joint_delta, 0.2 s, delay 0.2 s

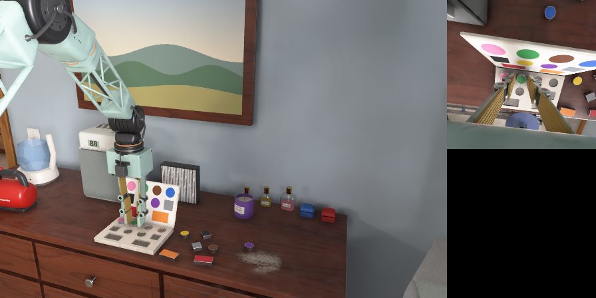R joints -9 49 85 0 46 9, 912 135 47, 0 0 -100, 0 -100 0, 36. Torso joints 149. Camera 13 -477 660, 89 30 -33, 32 -95 1

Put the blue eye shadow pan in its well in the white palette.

R500472481500546500503
